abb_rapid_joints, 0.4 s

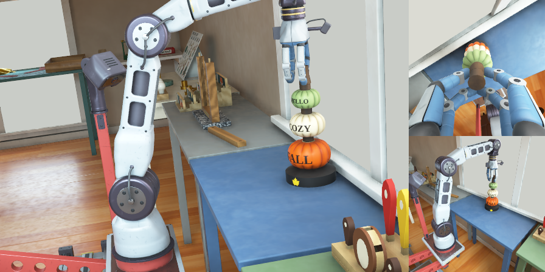R joints 11 7 73 0 99 106, 749 -86 272, 0 1 -100, -46 -89 -1, 21, tips 18 -18 147, 18 19 146, -18 5 142, -18 -6 142. Torso joints 76. Camera 315 -1431 512, 13 96 -25, 98 -16 -11
MoveAbsJ [11.1,7.3,73.2,0.5,99.5,106.4], vmax, fine, tool0;
g_MoveTo 20.6;
Set_thumb [17.5,-17.6,146.5];
Set_index [18.4,19.0,146.2];
Set_middle [-18.4,4.6,142.1];
Set_ring [-18.4,-5.7,141.9];
Set_torso [76.3];

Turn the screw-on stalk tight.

MoveAbsJ [11.1,7.5,73.0,0.4,99.9,106.6], vmax, fine, tool0;
g_MoveTo 21.9;
Set_thumb [17.5,-18.6,146.6];
Set_index [18.4,20.3,146.4];
Set_middle [-18.4,5.7,142.1];
Set_ring [-18.4,-6.7,141.9];
